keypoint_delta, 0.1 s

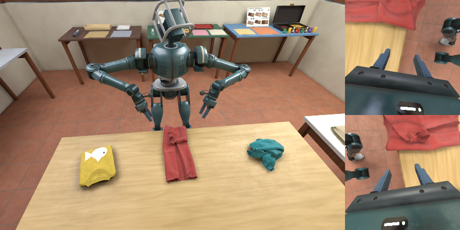R -140 736 736, 47 84 -27, 10 -36 -93, 64. L 207 741 774, -41 85 -34, -10 34 94, 64. Base. Camera 842, 0 70 72, 100 -1 0

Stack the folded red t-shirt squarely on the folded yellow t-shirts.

R492533520507497484506485489 L500534519498497483498485488 B500500500
